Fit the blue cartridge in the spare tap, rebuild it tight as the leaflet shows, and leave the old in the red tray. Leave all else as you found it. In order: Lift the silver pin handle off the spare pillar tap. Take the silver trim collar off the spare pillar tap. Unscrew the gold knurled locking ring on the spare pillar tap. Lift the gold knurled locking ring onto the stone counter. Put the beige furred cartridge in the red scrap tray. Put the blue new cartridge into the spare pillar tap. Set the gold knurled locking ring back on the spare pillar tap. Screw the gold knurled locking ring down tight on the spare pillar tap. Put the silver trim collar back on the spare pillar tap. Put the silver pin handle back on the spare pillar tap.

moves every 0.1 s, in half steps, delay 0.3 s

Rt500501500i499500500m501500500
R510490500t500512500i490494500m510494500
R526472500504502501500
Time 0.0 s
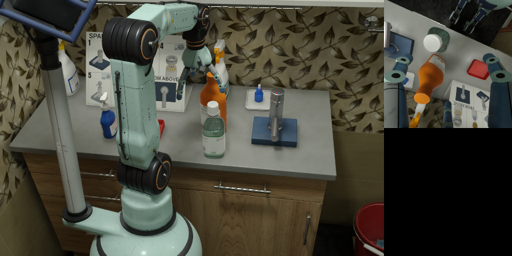C540 R493705549500600499405500532142t500418647i571541647m429541647e457620473

R550458502507506501500t500510499i491495499m509495499
R576454502508510499500t500507499i491495499m509495499
R597470503508514499500t500506500i490495500m510495500
R607498504506516499500t500505500i490494500m510494500
R592518504504514498500t500506500i489494500m511494500
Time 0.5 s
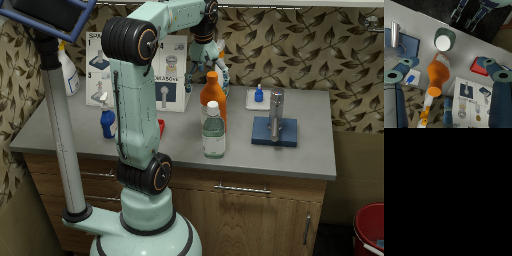C540 R501698549500600503406499535121t500431647i559534647m441534647e457620473

R567524505504512498500t500507500i490494500m510494500
R539518503t500508500i490494500m510494500
Rt500509500i490494500m510494500
Rt500509500i490494500m510494500
Rt500509500i496497500m504497500
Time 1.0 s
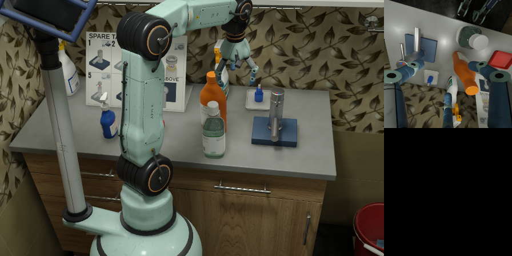C540 R524699550500600508411496546091t500441646i544525647m456525647e464622482

Rt500511500i496497500m504497500
Rt500512500i497498500m503498500
Rt500503500i493496499m507496499
Rt500513497i480489494m520489494
Rt500505499i494497499m506497499
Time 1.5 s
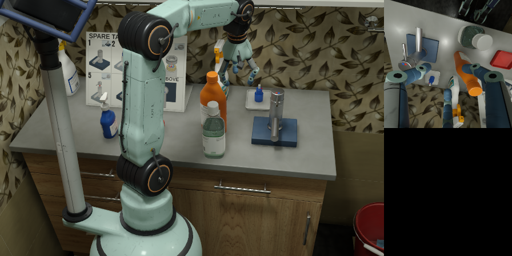C540 R525700550501600508411497546065t500457647i534519647m466519647e465622483

R510504500500502500500t500502500i505503501m495503501
R527512501501504498500
R549526506504506498500
R571536508506510499500t500499501
R585544509506512499500
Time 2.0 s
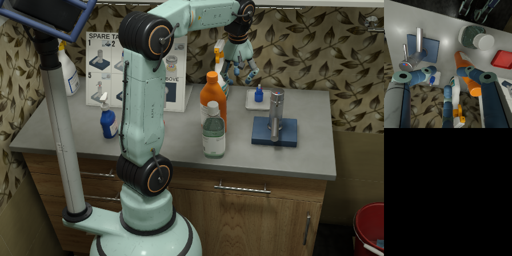C540 R526700550501600508412497547048t500465646i527515646m473515646e465622483

R590546513505512497500
R587544516504512498500
R579542522501510498500
R564538523497510500500
R542530521494508501500
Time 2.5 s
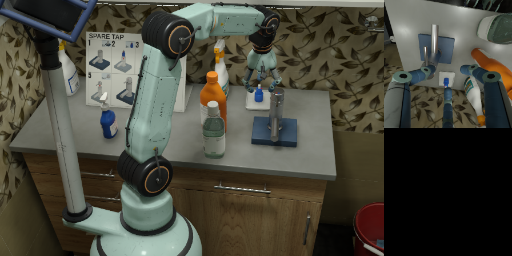C540 R547711553503599513417496555056t500464647i531518646m469518646e477627491

R525524517492508501500
R514522511488508503500
R505520507488506503500
R502516504490504503500
R502508501493502502500
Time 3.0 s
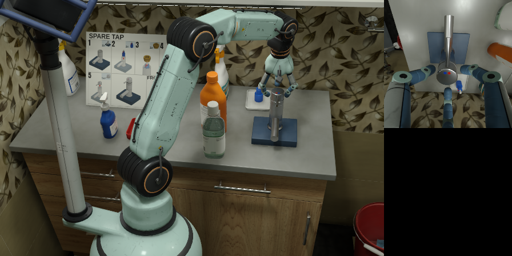C540 R560720557502600507422497562056t500464647i531518646m469518646e491636501

hold
hold
hold
R498502499
R498504499t500506500i495497501m505497501
R498504499t500512500i490494501m510494501
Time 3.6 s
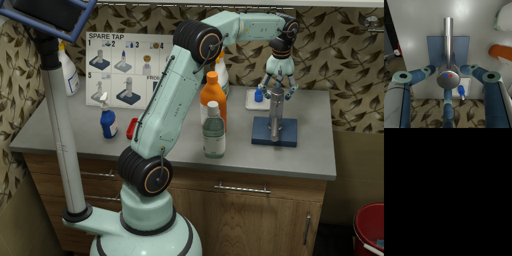C540 R561723558500600500423500564056t500464647i531518646m469518646e495640505

R498502499t500513500i490494500m510494500
Ri492495500m508495500
Rt500508496i489494495m510494495
Rt500520490i475485485m525486485
Rt500530482i464479473m536479473
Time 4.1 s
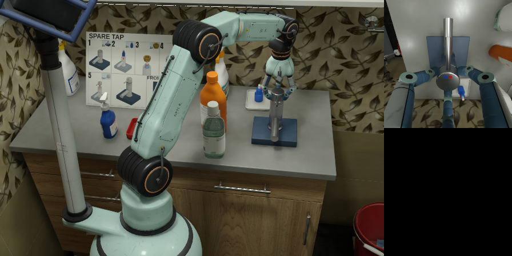C540 R561723558500600500423500564041t500472648i525515648m475514648e495640505

Rt500530483m536480474
R500492500
R498484499
R498478499501500498500
R498482499503500500500
R500488500508500499500
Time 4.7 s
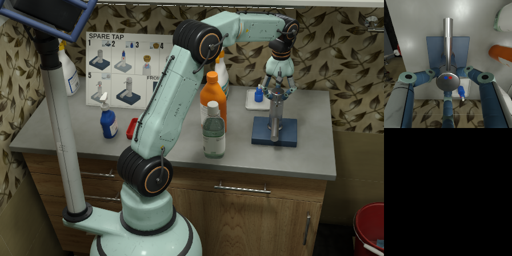C540 R561723558500600500423500564038t500474646i523513646m477513646e495640505

R500492497512500497500
R499494494510500497500
R500494497508500499500
R500498500506500499500
hold
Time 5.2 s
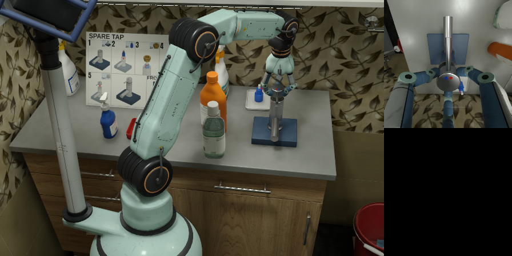C540 R561720557502600507423497564037t500474645i524514646m477514646e493637502

hold
R500498500
R501498498
R507500488
R513500474
R521504461497502500500
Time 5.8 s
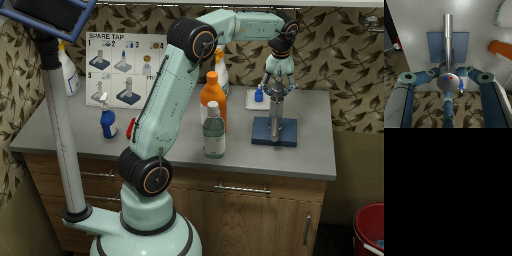C540 R561719557502600510423495564037t500474645i524514646m477514646e491636501

R527512450494502501500
R534530438494502501500
R537548432494502501500
R537562432494502501500
R533568437494502501500
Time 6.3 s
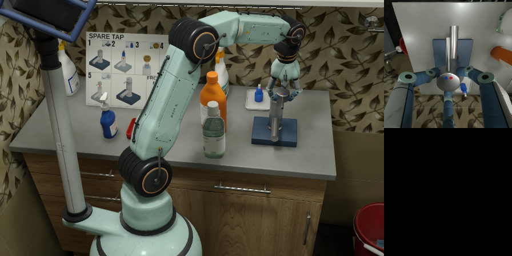C540 R565720549502600508424496565037t500474645i524514646m477514646e493636498

R532574438494502501500
R530576440
R531578443496502499500
R528580446
R522578456497500500500
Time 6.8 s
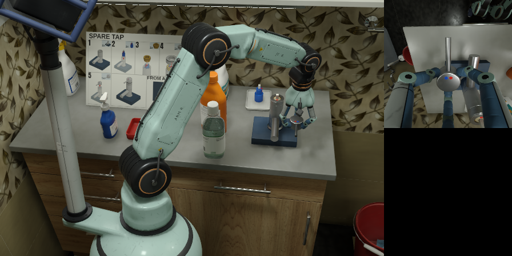C540 R574737531500600503425498566037t500474645i524514646m477514646e501639496

R516572467497500500500t500528486i464479474m535479475
R509556482
R502538494t500521490i471483482m528483483
R498520499t500508497i489494496m510494496
R500506500t500499500i501500500m499501500
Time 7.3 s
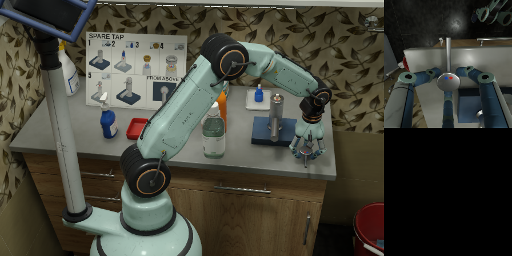C540 R581759517500600501426499567037t500474645i524514646m477514646e513647495

Rt500497500i503502500m498502500
Rt500496500i504502500m496503500
Rt500492500i507504500m493504500
hold
Rt500496501i503502500m496502500
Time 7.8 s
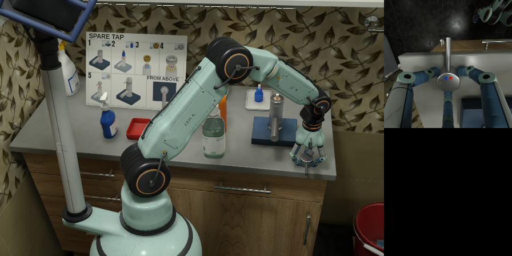C540 R581764516500600500426500567042t500471646i526515647m475515646e515650496

R500490500m499500500
R500474500
R498458503500502500500
R497448507500506500500
R491438521500514500500
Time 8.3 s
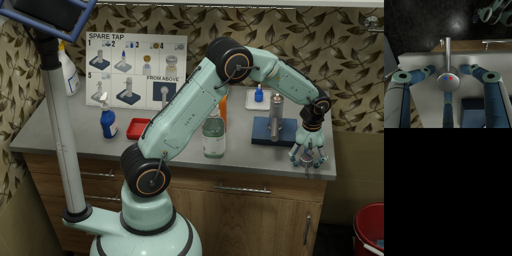C540 R581764516500600500426500567057t500464647i532518647m468519647e514649496

R482426539499524502500
R473424553499530502500t500499500i501500500m499500500
R469430557500534500500
R468438559502534501500
R464442561500534503500
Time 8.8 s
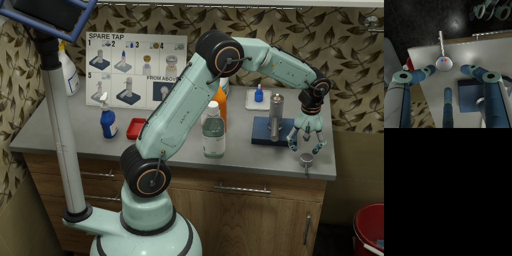C540 R579748521500600500434500575057t500464647i532518647m468518647e507643495

R463446562500534503500
R463448562500536500500
R463452562500536500500
R467460563502534501500
R473470560502530501500
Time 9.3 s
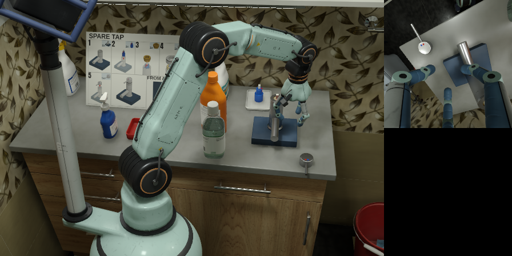C540 R570731538500600500461500592058t500463647i532518647m468518647e498639498

R480480551500526500500
R486488537500520500500
R491492524502512501500
R496496512502506501500
hold
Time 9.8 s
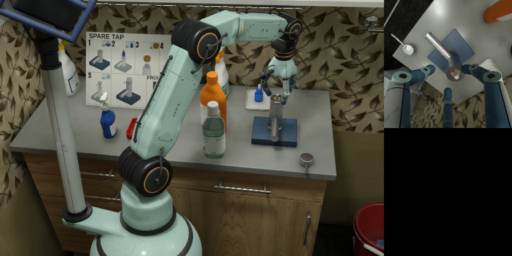C540 R562721554501600500491501600058t500463647i532518647m468518647e494638503

hold
R500500500
hold
R500508500
R500522500
R502534501
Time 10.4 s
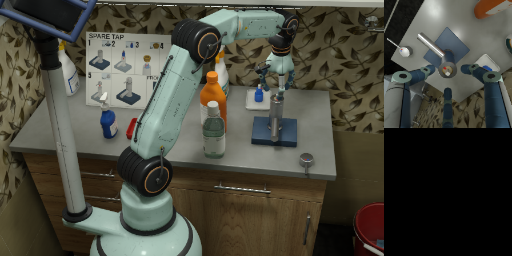C540 R561720558500600500497500600058t500463647i532518647m468518647e494639504

R502540501
R500532500
R500514500
hold
hold
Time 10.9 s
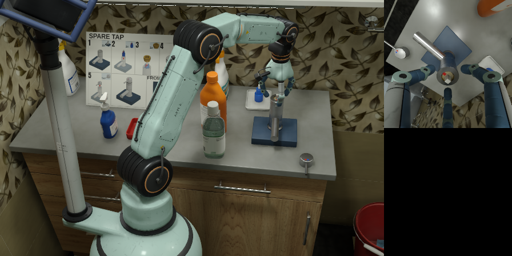C540 R561727558500600500497500600058t500463647i532518647m468518647e495640505

Rt500512500i489494500m510494500
hold
R500502500t500513500i489494500m511494500
Rt500506497i494496497m506497497
Rt500518492i479488489m521488489
Rt500529484i466480477m534481477
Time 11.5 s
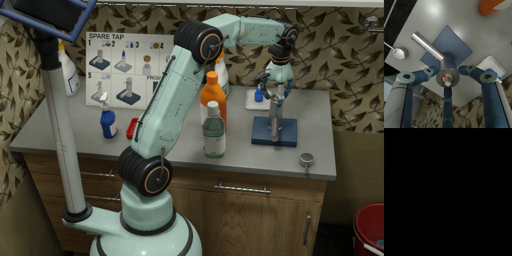C540 R561728558500600500497500600044t500470647i526515647m474515647e495641505

Rm533481478
Rt500531483i464479474m536479475
Ri464479475
Rt500530484
hold
R500492503
R500484503
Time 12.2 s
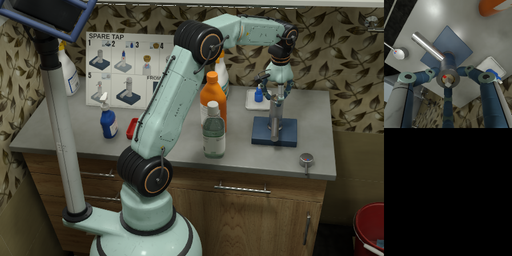C540 R561728557500600500497500600040t500473646i524514646m476514646e495641505

R500476500
R500476500503500500500
R500476500506500499500
R500478497510500497500
R501480496512500497500
R499484494511500499500
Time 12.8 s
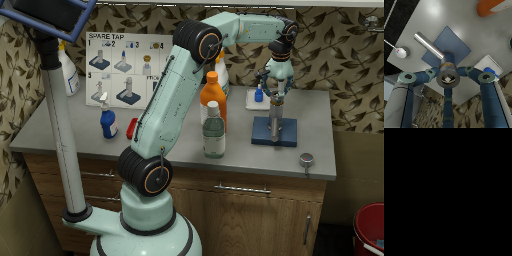C540 R561724558500600501497499600040t500473646i524514646m476515646e495640505

R500490497
hold
hold
hold
hold
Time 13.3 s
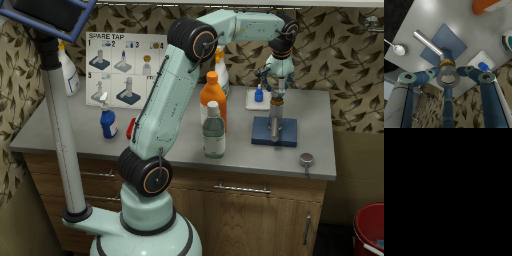C540 R561719557502600509497491600040t500473646i524514646m476515646e492636501

R509500495500508500500
R521500486500518503500i463480475m535478475
R536502477499530504500
R548508472498542503500
R559524465496556505500
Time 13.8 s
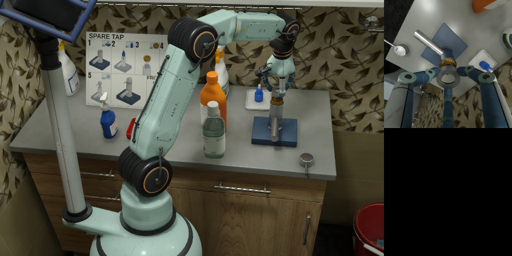C540 R562719556502600509501491600040t500473646i524514646m476515646e492636501

R562542460495568506500
R562560457496574505500
R561572459496578505500
R558576459495580503500
R557578461496578502500
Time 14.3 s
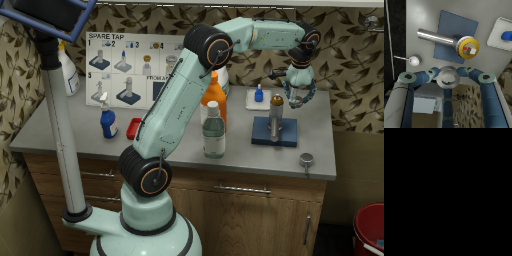C540 R577726547501600506550495586040t500473646i524515646m475514646e502642501

R554578461496576502500
R550580463497574500500
R541582468497562500500
R532578477498544499500
R517560488498524499500
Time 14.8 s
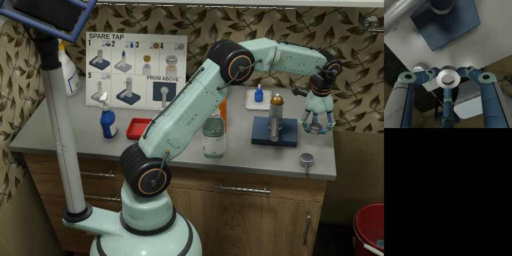C540 R592748535499600501596500529040t500473646i524515646m475514646e516655502

R505540497t500523489i472483483m529483483
R500520500t500508497i489494496m511494496
R500506500t500499500i501500500m499500500
R500502500t500497500i502502500m498501500
Rt500496500i504502500m496502500
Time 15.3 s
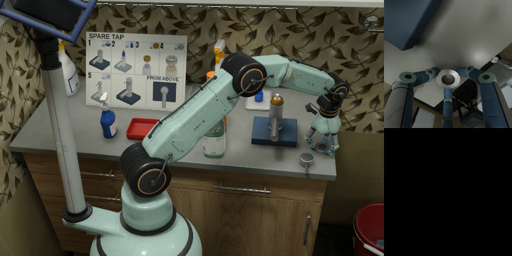C540 R598764531499600500600501501040t500473646i524514646m475514646e525665502

Rt500492500i507504500m493504500
Rm494504500
Ri504502500m497502500
hold
R500490500500502500500
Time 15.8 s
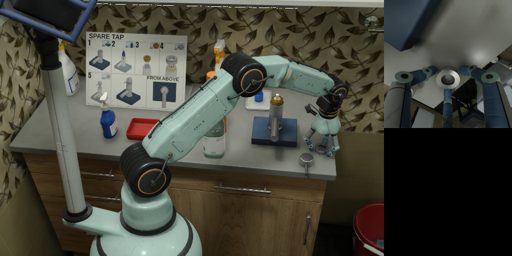C540 R598765531500600500600500501054t500465646i530518646m469517646e525665502

R499474502
R492456504500514500500
R480440512500536500500
R468432521500560500500
R456436526500578500500
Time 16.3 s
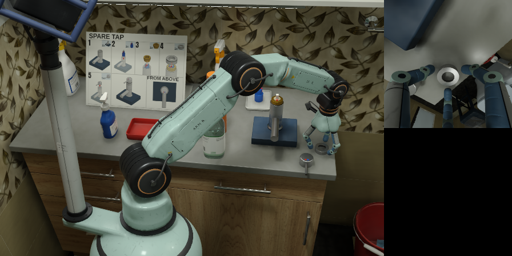C540 R598761531500600500600500499059t500462646i532519646m467519646e524664502

R449438531500586500500t500502500i497498500m503498500
R451444533500588503500t500512497i485491496m515492496
R450444534500590503500t500504499i495497499m505497499
R450446534500590503500t500514496i484490494m516491494
R448446533500590500500t500496502i506503502m494503502
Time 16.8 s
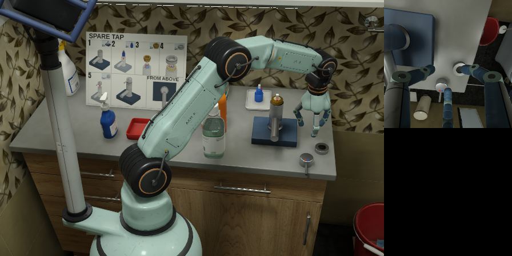C540 R587743538501600500578499438056t500464646i531518646m469518646e514653502

R449446531500590500500m493504503
R448448536500588503500
R447452537500588503500
R449460538499584502500
R456472536499572502500
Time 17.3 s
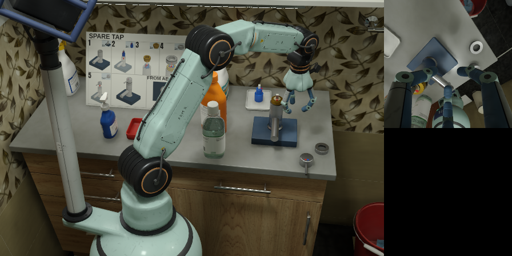C540 R573728547501600500504500400047t500468646i527515646m473516646e503644503

R468482531500554500500
R479490519500534500500
R488494511502520501500
hold
hold
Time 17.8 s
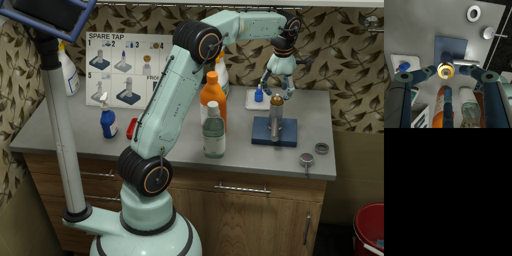C540 R562720557500600500443500418052t500466647i529517646m471517647e495640504

hold
R500518500
R500534500
R501540498
R500538497
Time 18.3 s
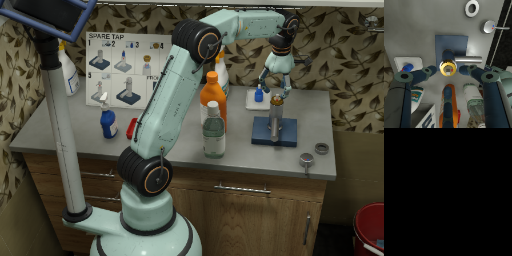C540 R561720558500600500438500422052t500466647i529517646m471517647e494639504

R498524499
hold
hold
Rt500506500i495497500m506497500
R500502500t500512500i490494500m511494500
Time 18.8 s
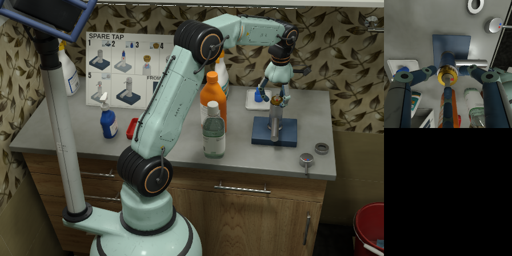C540 R561729557500600500438500422052t500466647i529517646m471517647e495641505

Rt500512500i490494500m511494500
Rt500506500i490494500m510494500
Rt500505498i495497498m506496497
Rt500513494i484491492m516490491
Rt500522489i475486484m525485483
Rt500523489i474485484m526484484
